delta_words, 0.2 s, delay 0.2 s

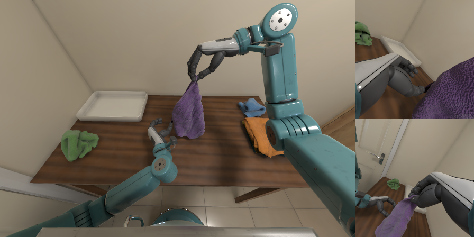R 58 200 346, -42 89 -15, -89 -38 26, 0, tips 12 46 122, 22 52 124, 3 56 125. L -59 426 347, 39 25 89, 91 0 -41, 39, tips 15 -20 124, 21 -74 126, 4 -74 125. Base. Head 0 49. Camera 1353, 0 75 66, 100 0 0

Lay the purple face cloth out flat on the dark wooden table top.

R right 0 tipaway 0t508529483i497480489m501487494 L right 9 down 3 away 9 cw 1 tipleft 1 open 1t500500500i500500500m500500500 B500500500 E501500
